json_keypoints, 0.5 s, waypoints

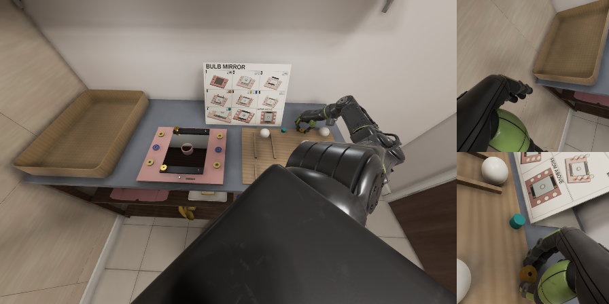R 205 -720 24, 0 0 -100, 99 13 0, 20, tips 15 28 124, 24 62 125, 6 63 125, -9 40 59, -21 40 54. L 441 272 451, 0 0 -100, -100 0 0, 96, tips 15 12 123, 21 -106 124, 4 -106 125, -13 -107 122, -28 -104 102. Base. Head -44 55. Camera 72 -52 619, 41 -40 -82, -69 -72 0
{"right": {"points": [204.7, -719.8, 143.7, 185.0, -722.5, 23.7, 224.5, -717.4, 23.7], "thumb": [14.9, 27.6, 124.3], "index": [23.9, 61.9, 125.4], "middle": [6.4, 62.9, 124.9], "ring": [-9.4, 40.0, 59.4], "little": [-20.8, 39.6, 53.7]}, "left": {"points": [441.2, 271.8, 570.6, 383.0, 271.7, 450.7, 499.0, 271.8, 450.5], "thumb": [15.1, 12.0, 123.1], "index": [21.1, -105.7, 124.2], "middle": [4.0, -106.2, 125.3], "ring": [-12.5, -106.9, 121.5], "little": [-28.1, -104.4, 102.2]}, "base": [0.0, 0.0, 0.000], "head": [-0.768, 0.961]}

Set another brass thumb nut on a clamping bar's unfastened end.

{"right": {"points": [238.4, -684.8, 180.0, 226.3, -688.1, 60.1, 250.3, -681.4, 60.0], "thumb": [17.0, 39.7, 121.1], "index": [22.9, 54.9, 123.4], "middle": [6.2, 59.7, 123.6], "ring": [-10.4, 41.0, 57.4], "little": [-20.9, 40.8, 51.9]}, "left": {"points": [441.0, 271.7, 570.7, 382.8, 271.6, 450.8, 498.8, 271.6, 450.6]}, "head": [-0.765, 0.961]}
